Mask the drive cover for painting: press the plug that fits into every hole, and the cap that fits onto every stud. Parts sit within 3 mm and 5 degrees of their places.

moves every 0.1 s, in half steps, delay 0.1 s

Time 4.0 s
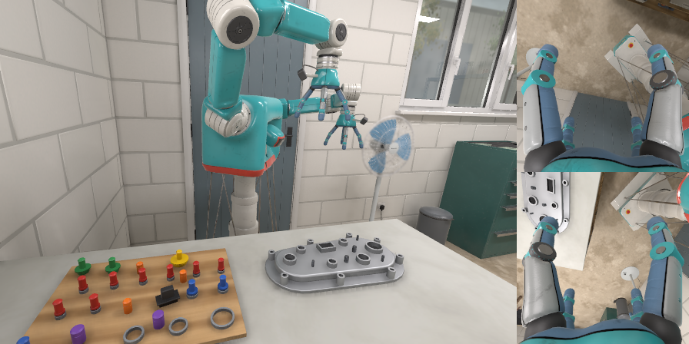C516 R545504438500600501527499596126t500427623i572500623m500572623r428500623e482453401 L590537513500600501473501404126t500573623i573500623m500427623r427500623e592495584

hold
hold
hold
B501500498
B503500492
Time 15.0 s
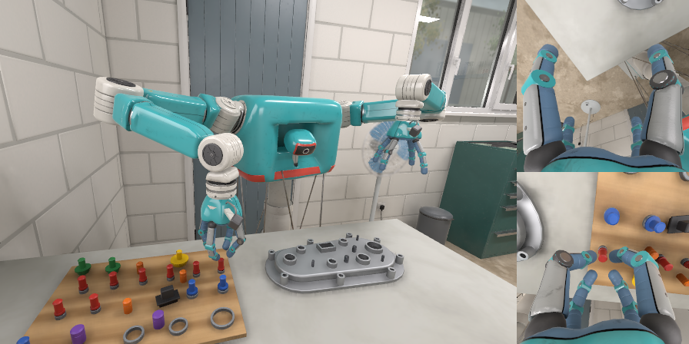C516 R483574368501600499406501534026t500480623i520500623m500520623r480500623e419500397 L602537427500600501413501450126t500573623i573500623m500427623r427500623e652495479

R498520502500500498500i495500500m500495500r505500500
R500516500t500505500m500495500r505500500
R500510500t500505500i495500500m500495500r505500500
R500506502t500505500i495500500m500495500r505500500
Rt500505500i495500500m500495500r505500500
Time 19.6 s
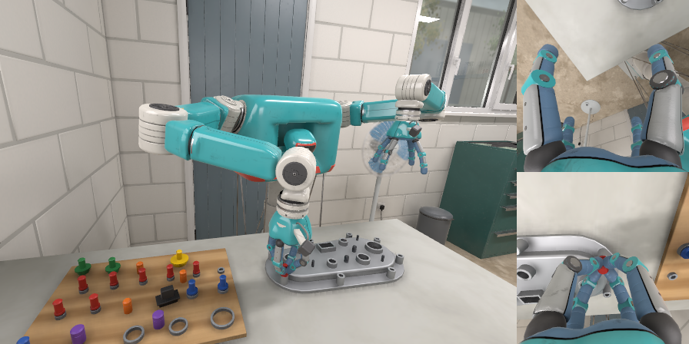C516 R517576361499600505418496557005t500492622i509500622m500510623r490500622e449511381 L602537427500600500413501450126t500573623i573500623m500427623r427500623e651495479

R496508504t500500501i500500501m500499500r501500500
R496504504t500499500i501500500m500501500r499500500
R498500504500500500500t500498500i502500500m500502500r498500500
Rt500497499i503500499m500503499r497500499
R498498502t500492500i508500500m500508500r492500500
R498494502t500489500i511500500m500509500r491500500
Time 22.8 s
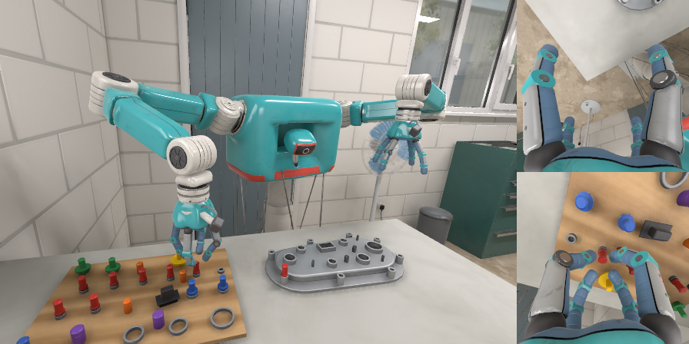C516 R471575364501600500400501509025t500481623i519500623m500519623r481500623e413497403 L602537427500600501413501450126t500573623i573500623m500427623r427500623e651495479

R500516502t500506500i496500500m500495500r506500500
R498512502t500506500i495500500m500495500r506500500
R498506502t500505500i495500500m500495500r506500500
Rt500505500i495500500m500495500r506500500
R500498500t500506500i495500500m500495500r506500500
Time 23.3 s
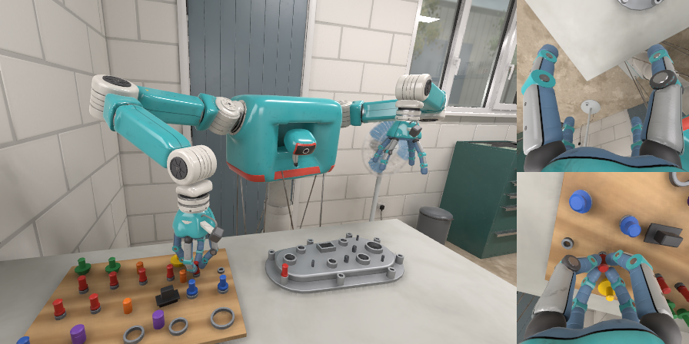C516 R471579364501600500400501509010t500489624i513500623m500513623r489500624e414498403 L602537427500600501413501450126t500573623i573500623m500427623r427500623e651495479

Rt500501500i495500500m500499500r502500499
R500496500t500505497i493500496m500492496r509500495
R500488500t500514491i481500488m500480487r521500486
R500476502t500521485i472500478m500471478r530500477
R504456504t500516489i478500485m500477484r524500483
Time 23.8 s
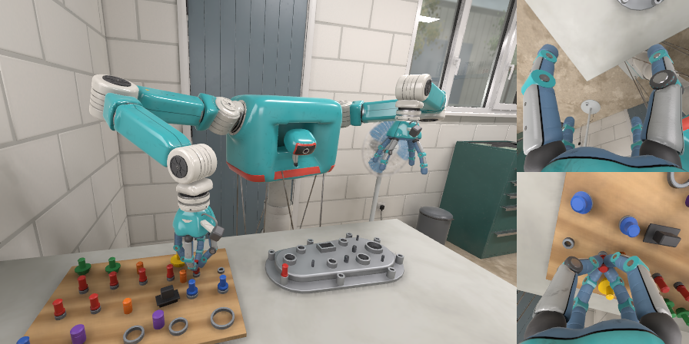C516 R471576364501600500400501509006t500491623i510500623m500511623r491500623e414497403 L602537427500600501413501450126t500573623i573500623m500427623r427500623e651495479

R512440507t500515491i480500487m500478486r523500485
R529436512t500514491i480500487
R547444519502500500500e513488489
R566458527e528498474
R578472533
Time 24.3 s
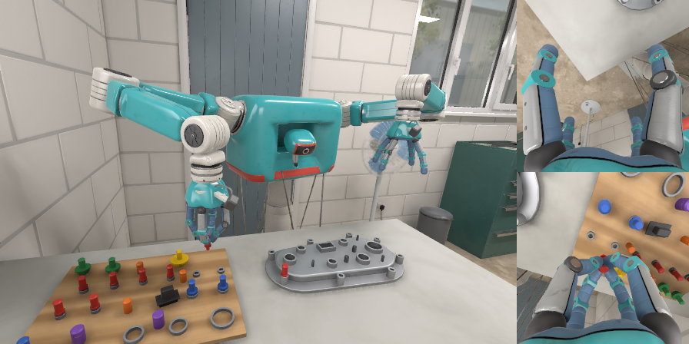C516 R481562368501600500400501509006t500491623i510500622m500511623r491500623e416494401 L602537427500600501413501450126t500573623i573500623m500427623r427500623e651495479

R588486538
R592494538
R592502538502500500500
R588506538
R570518533
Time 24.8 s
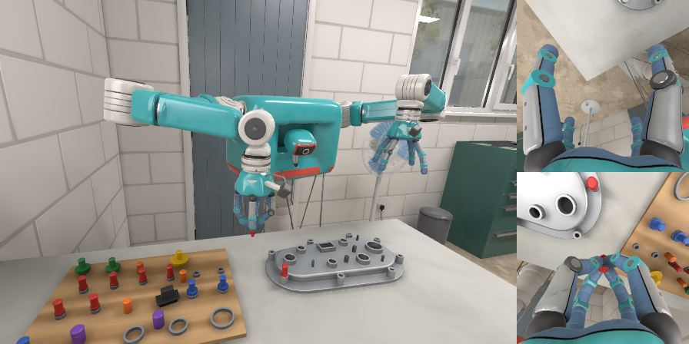C516 R504561379500600501400500508006t500491623i510500622m500511623r491500623e432501388 L602537427500600501413501450126t500573623i573500623m500427623r427500623e651495479

R549526523
R525526514
R510518507500500500500
R502510502
hold
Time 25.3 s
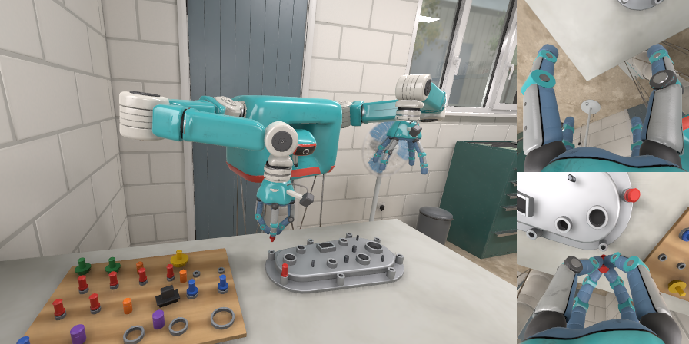C516 R511567382500600502400500509006t500491623i510500622m500511623r491500623e439506385 L602537427500600501413501450126t500573623i573500623m500427623r427500623e651495479

hold
hold
hold
R498504502
R498514504
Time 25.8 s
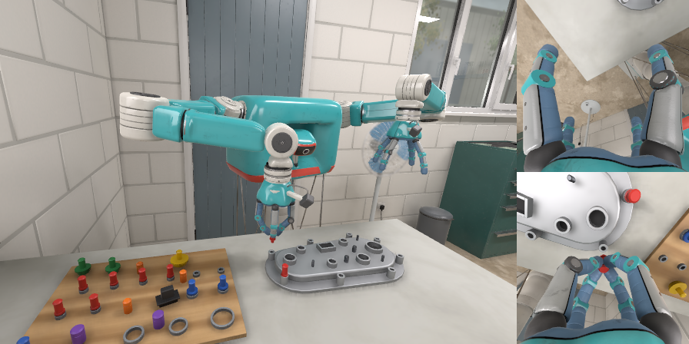C516 R511568382500600501400500509006t500491623i510500622m500511623r491500623e439506385 L602537427500600501413501450126t500573623i573500623m500427623r427500623e651495479

R500520504
R500518502498500500500
R498514502
R498510504
R500508502
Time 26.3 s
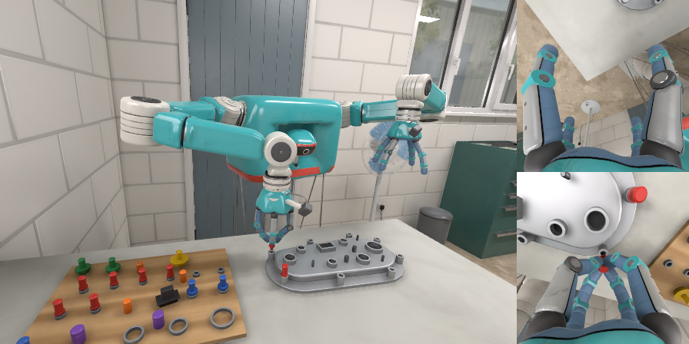C516 R511573382500600501400500509006t500491623i510500622m500511623r491500623e439508385 L602537427500600501413501450126t500573623i573500623m500427623r427500623e651495479

R500508500
R500510502
R498512502
R496516504t500516490i477501484m499475483r525501482
R496520504502500502500t500518488i475501481m499472480r528501479
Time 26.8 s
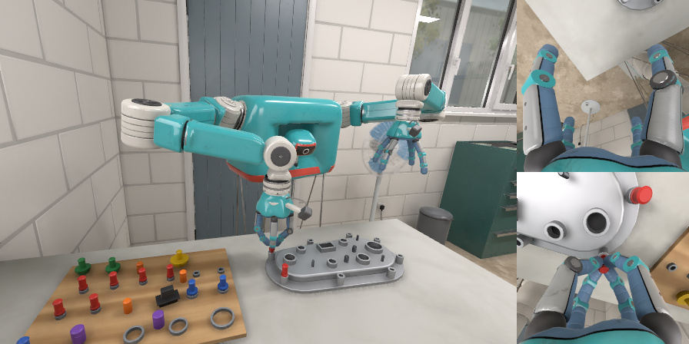C516 R511575382501600500400501509006t500492623i510500622m500511623r491500623e439510385 L602537427500600500413501450126t500573623i573500623m500427623r427500623e651495479

R494524504t500520486i473501479m499470477r530501476
R492526503m500471478
R494522502
hold
hold
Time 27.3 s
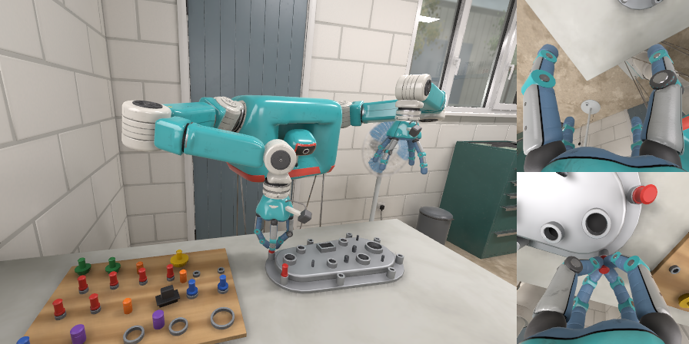C516 R512577382501600500400500508005t500492622i510500622m500511622r492500622e439511385 L602537428500600500413501450126t500573623i573500623m500427623r427500623e651495479

hold
R494514504t500511494i485500491m500484491r516500490
R494508502t500499500i499500500m500499500r501500500e500498500
R496502502t500498500i501500500m500501500r499500500e498496500
R496498502t500498500i502500500m500502500r498500500e498496500
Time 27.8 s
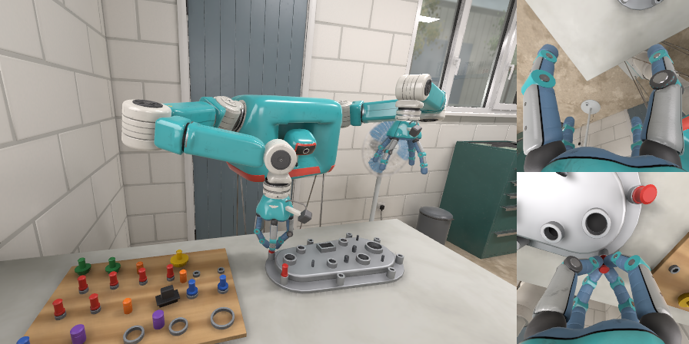C516 R511576382500600501400500508009t500490623i512500622m500512623r490500623e439510385 L602536427500600500413501450126t500573623i573500623m500427623r427500623e651495479

Rt500497499i503500499m500503499r497500499
Rt500492500i508500500m500508500r491500500
R498496502t500489500i511500501m500509501r488500500
R500492500i507500501m500507501r491500501
R500486500t500496501
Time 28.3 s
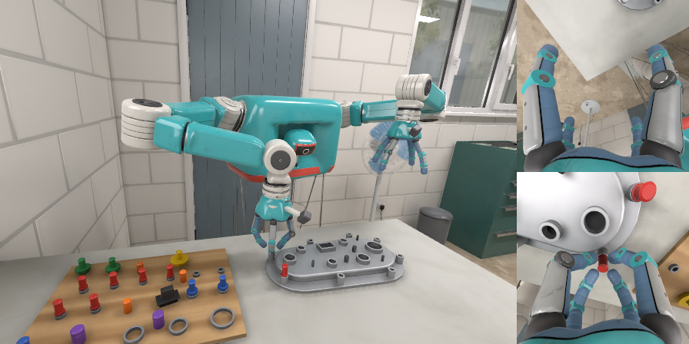C516 R511576382500600501400499508027t500479623i521500623m500520623r480500623e439509385 L602537427500600501413501450126t500573623i573500623m500427623r427500623e651495479

R500480500
R496468500
R488458497500502498500t500501500m500499500r501500500
R470460492500508498500t500506497i493500497m500492497r508500497
R449466483500514500500t500502500i498500500m500499500r502500500
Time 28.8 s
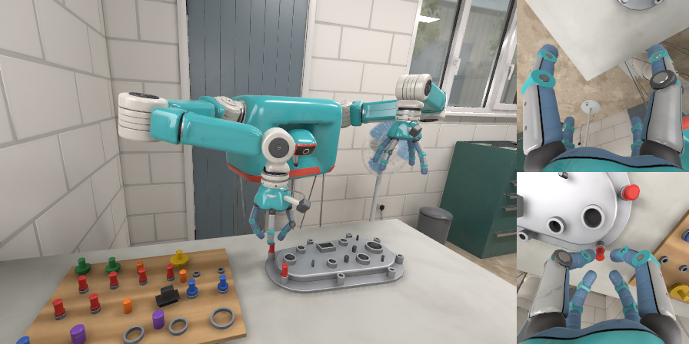C516 R508568381500600501401500511027t500480623i521500622m500520623r480500623e435505386 L602537427500600501413501450126t500573623i573500623m500427623r427500623e651495479

R432476475500522500500t500506498i493500498m500493497r508500497
R424486473500530500500t500498501i502500501m500503501r498500501
R420492471498534500500i502500501
R418496470500534500500
R420498471500534500500m500502501
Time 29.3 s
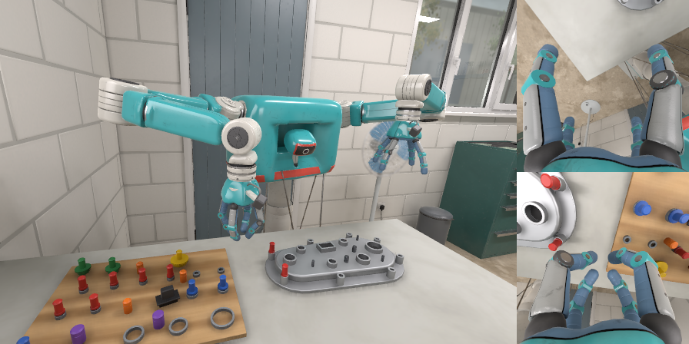C516 R488565373501600501407500537025t500480623i519500623m500519622r481500623e420498397 L602537427500600501413501450126t500573623i573500623m500427623r427500623e651495479

R420498471500534502500
R418500472500536502500
R420502473498536500500
R426504473498534500500
R432506475500534500500
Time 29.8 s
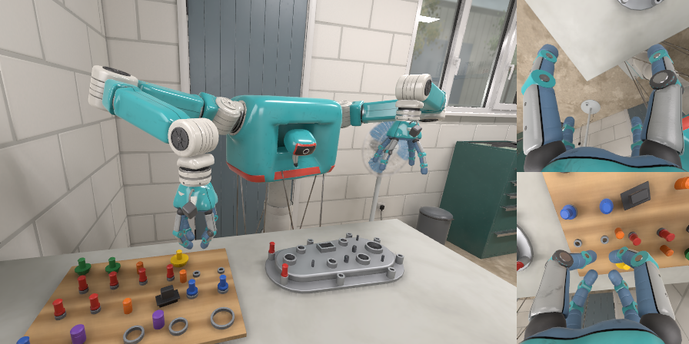C516 R467566364501600501424500565027t500480623i520500623m500520623r481500623e411492407 L602537427500600501413501450126t500573623i573500623m500427623r427500623e651495479

R445510480500534500500
R459514485498530500500
R476514492498522500500
R488510497500514500500
hold
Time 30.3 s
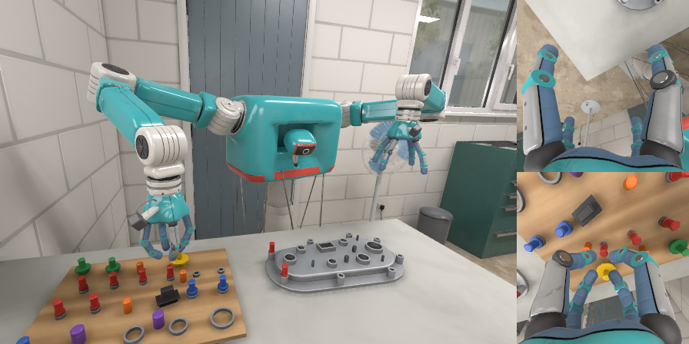C516 R458570360502600500442501582027t500480623i520500623m500520623r481500623e409491409 L602537427500600500413501450126t500573623i573500623m500427623r427500623e651495479

R500500502
R500498502
hold
R500500502
R500508502
R500516502
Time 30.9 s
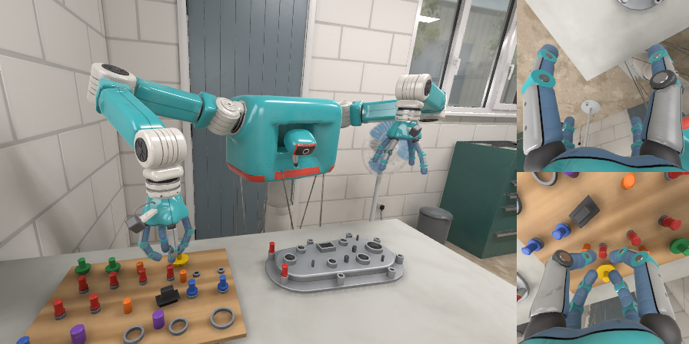C516 R458571361502600501443500582027t500480623i520500623m500520623r481500623e409491409 L602537427500600500413501450126t500573623i573500623m500427623r427500623e651495479

R500522502
R500526500t500504500i497500500m500496500r503500500
R500522502t500505500i496500500m500495500r504500500
R500518502m500495500r504500500
R500512502t500505500i496500500m500495500r504500500
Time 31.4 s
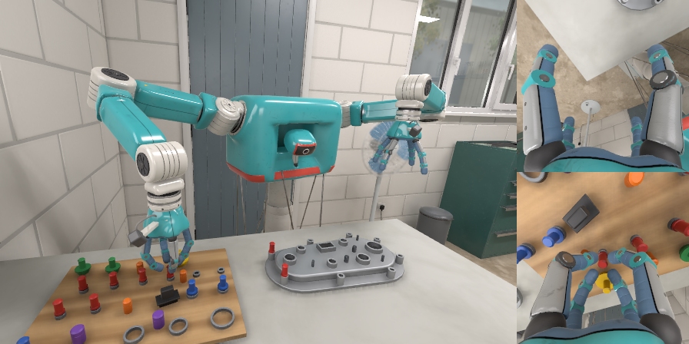C516 R458578361502600501443500582019t500484623i517500623m500516623r484500623e410494408 L602537427500600501413501450126t500573623i573500623m500427623r427500623e651495479

R500506500t500505500i496500500m500495500r504500500
Rt500505500i496500500m500495500r505500500
R498498502t500505500i495500500m500495500r505500500
Rt500503500i495500500r505500500
R500496502t500499500i495500500m500499499r503500500
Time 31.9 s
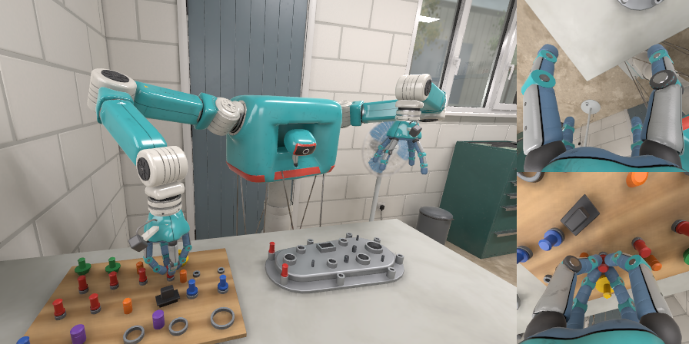C516 R458579361502600501443501582009t500490624i512500624m500512624r489500624e410495407 L602537427500600500413501450126t500573623i573500623m500427623r427500623e651495479

R500486502t500505497i494500496m500491495r507500496
R502472502t500514491i482500488m500479487r519500487
R508448501t500521486i473500479m500470479r528500478
R522432499t500522485i472500478m500469477r529500477
R548432501500496500500t500521486r528500478
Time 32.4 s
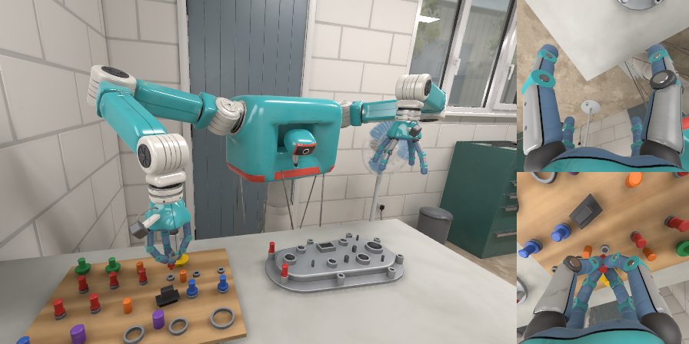C516 R460569361502600500443501582006t500491622i510500622m500510623r491500622e410492409 L602537427500600501413501450126t500573623i573500623m500427623r427500623e651495479

R576442501500492500500i473500479e526500470
R594464500500488500500
R604482501500486500500
R608494501500486500500
R608496501500486500500
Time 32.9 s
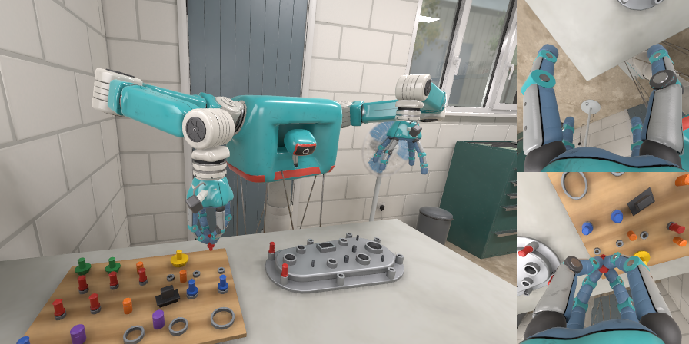C516 R485561361501600501434500575005t500492622i510500622m500511623r491500622e421496396 L602537427501600500413501450126t500573623i573500623m500427623r427500623e651495479

R608498501500486500500
R610498503500486500500
R608498503500486498500
R608498503500484498500
R608498503500484500500
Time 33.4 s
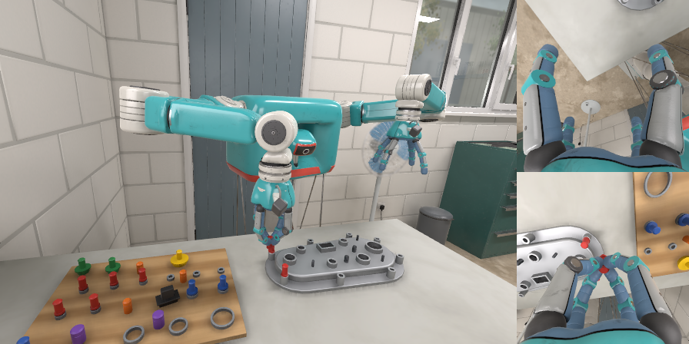C516 R515561362501600501424500565005t500492622i510500622m500511623r491500622e444504383 L602537427501600500413501450126t500573623i573500623m500427623r427500623e651495479

R608498503498486500500
R606500501498486500500
R600506503500486500500
R584516504500486500500t500518487m500468475
R562524502500488498500
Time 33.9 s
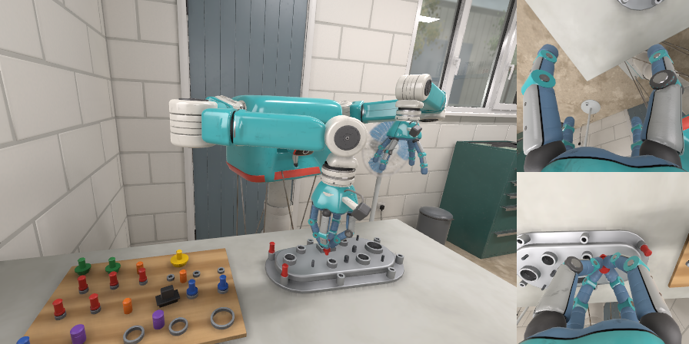C516 R542563363500600501416499554005t500493622i509500622m500512624r491500622e470508379 L602537427500600500413501450126t500573623i573500623m500427623r427500623e651495479

R534526500500492498500
R512522501498494500500
R502510502t500517488i474501480m500467474r527501479
Ri474501480r527501479
Rt500517489i474501481r527501479
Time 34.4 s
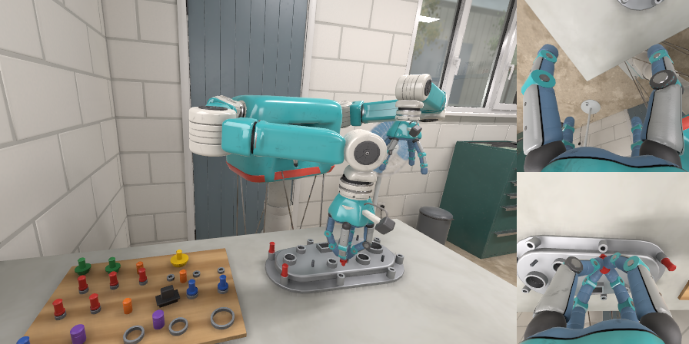C516 R547567363500600501413500550005t500493621i509500621m500512624r491500622e475511379 L602537427500600501413501450126t500573623i573500623m500427623r427500623e651495479

Ri474502481r527502479
R498498502i474502481r527502479
Ri474502481r527502479
R500500502502500502500i474502481m500466473r527502479
R500502500506500506500t500516489i474502481r527502479
R502506500507500509500i474502481r527502479
R502510500509500511500i474503481r527503479
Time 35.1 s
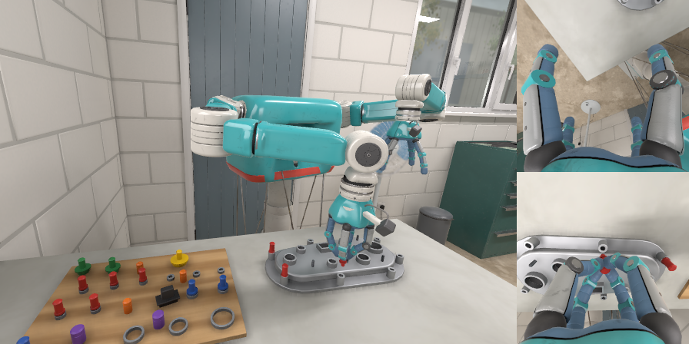C516 R547568363497600503414496550005t500494621i509500621m500512624r491500622e478511379 L602537427500600501413501450126t500573623i573500623m500427623r427500623e651495479

R502512500509500511500i474503481m500466472r527503479
R502512502507500511500i474503481r527503479
R500512502i474503481r527503479
R500510502i474503481r527503479
R498508500500500500500i474504481r527504479
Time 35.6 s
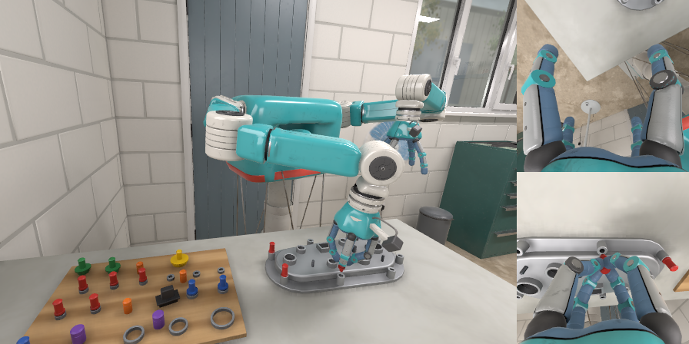C516 R548572363489599509414486549005t500494621i509500621m500513624r491500622e484513380 L602537427500600501413501450126t500573623i573500623m500427623r427500623e651495479

R498508502i475504481r527504479
R500510502t500515490i475504481m500465471r527504479
R498510502i475504481r527504479
R496514502i475504481r527504479
R496516504500500502500i475504481r527504479
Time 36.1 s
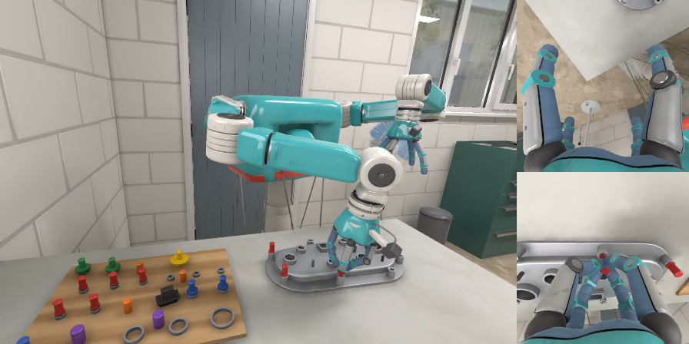C516 R548575363490599509414486549005t500494621i509500621m500513624r492500622e484515380 L602537427500600500413501450126t500573623i573500623m500427623r427500623e651495479

R496520504t500514491i475505482r527504480
R494522504502500502500i475505482m500464470r527505479
R492522503i475505482r527505480
Rt500517487i474500480m500467475r527500479
hold
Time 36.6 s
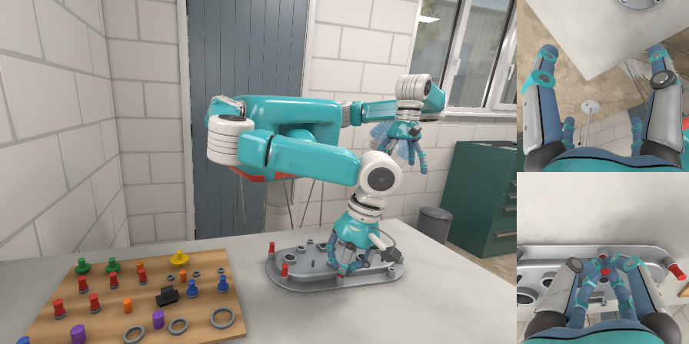C516 R548576363489599509414486550005t500495621i509500621m500513624r492500621e484516380 L602537427500600500413501450126t500573623i573500623m500427623r427500623e651495479

hold
R492514503t500508495i486500492m500481490r515500492
R494508504t500500501i500500501m500499500r500500501
R494504504t500498500i501500500m500501500r499500500
R496500504500500500500t500497500i502500500m500502500r498500500
Rt500496499i503500499m500503499r497500499
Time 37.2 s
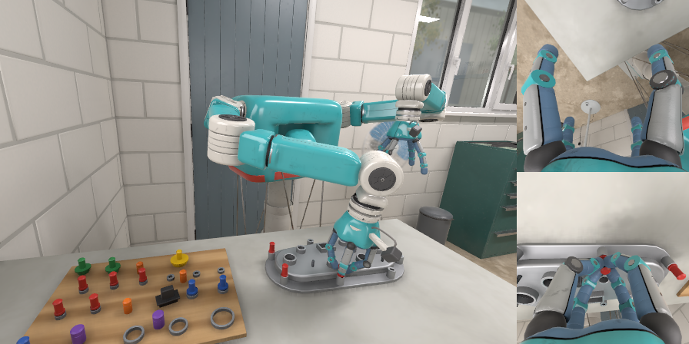C516 R548576363489599510414485549010t500492621i511500622m500516625r489500622e484515380 L602537427500600501413501450126t500573623i573500623m500427623r427500623e651495479

R496498502t500490501i509500501m500507499r492500500
Rt500486501i513500501m500507499r488500500
R498490502t500489502i510500501m500505499r491500501
R500482502t500495501i504500501
R498472502t500499501
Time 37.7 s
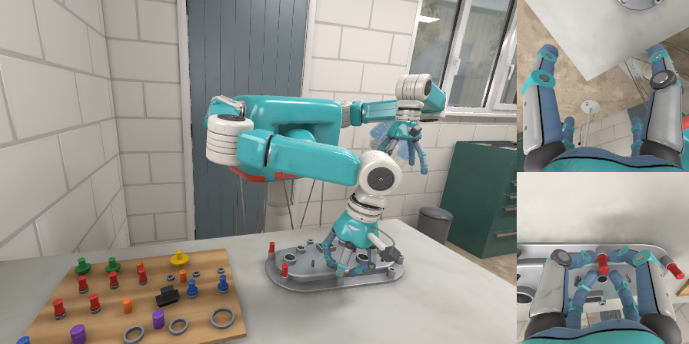C516 R547575363489599510414485549030t500479623i522500622m500522623r479500622e484515380 L602537427500600501413501450126t500573623i573500623m500427623r427500623e651495479

R486460501
R470452500t500501500i498500500m500498500r501500500
R440458498498500498500t500505498i493500497m500492497r507500497
R414472498498498498500t500501500i499500500m500498500r501500500
R398486499498496498500t500508497i489500496m500489496r510500496
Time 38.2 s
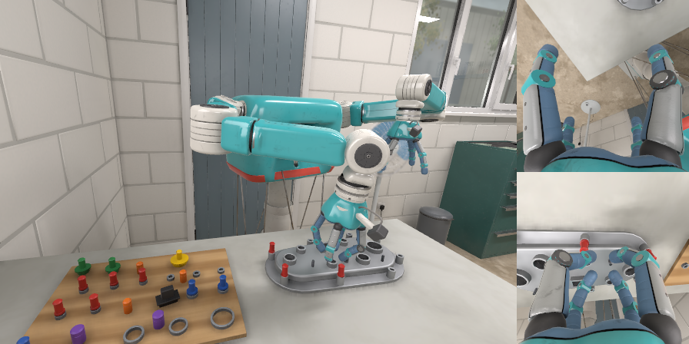C516 R535566362490599508414487549023t500481622i518500622m500518622r482500621e470509379 L602537427500600501413501450126t500573623i573500623m500427623r427500623e651495479

R394492499498494496500t500499501i502500502m500502502r498500502
R394496497498494496500t500498501
R394496497498494496500m500505502e400478523
R392496499498494498500
R392496499498494498500
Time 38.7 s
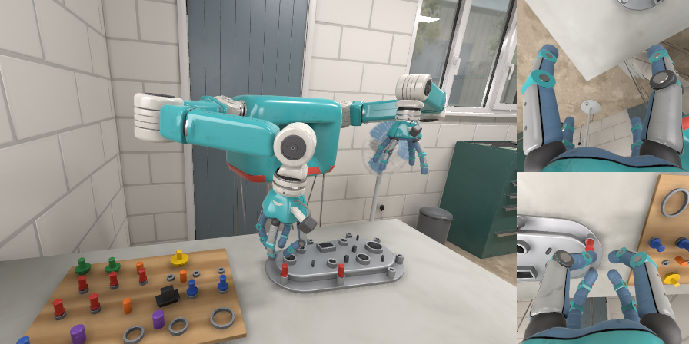C516 R507565360493600506411491545025t500480623i519500623m500519623r481500623e442504384 L602537427500600501413501450126t500573623i573500623m500427623r427500623e651495479

R394498497498494496500m500501500
R394496497498496496500
R394496499498496496500
R394496499498494496500
R392496497498494498500
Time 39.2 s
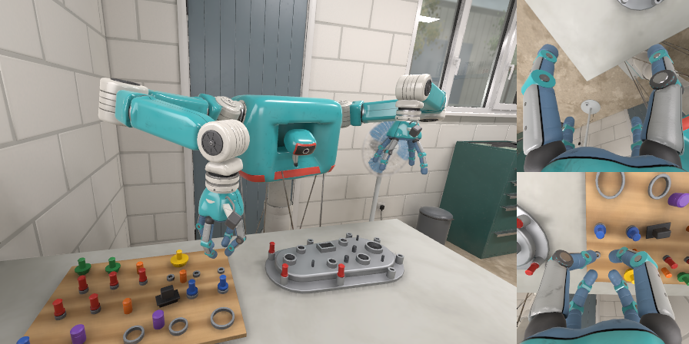C516 R478565359497600504409496540026t500480623i519500623m500520623r481500623e420497397 L602537427500600501413501450126t500573623i573500623m500427623r427500623e651495479

R394498497496494498500
R396502497496494496500
R398504499498494496500
R412510498498496498500
R432516497498496498500
